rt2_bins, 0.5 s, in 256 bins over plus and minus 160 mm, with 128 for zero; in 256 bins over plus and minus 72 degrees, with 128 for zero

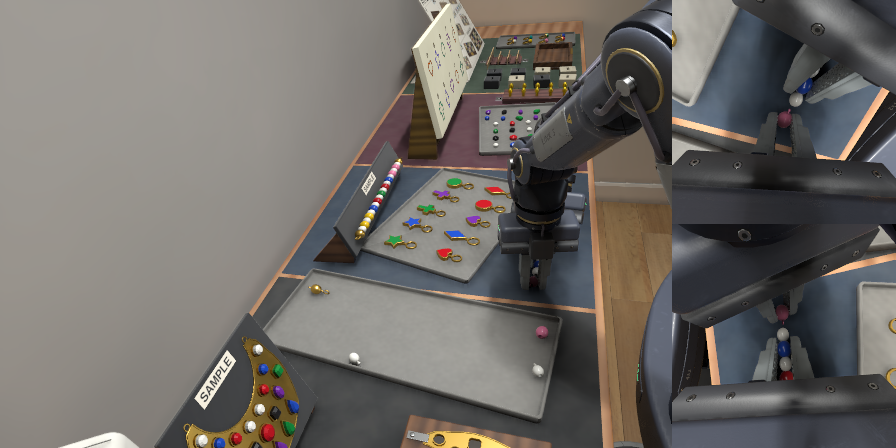R 350 -47 856, -2 57 -82, 100 4 0, 15. L 347 3 854, 1 -2 -100, -92 -40 0, 15. Base. Camera 205 719 1440, 49 -69 -53, -85 -50 -14

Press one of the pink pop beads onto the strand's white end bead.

0 128 128 128 128 128 128 255 127 121 128 128 128 128 254 128 128 128
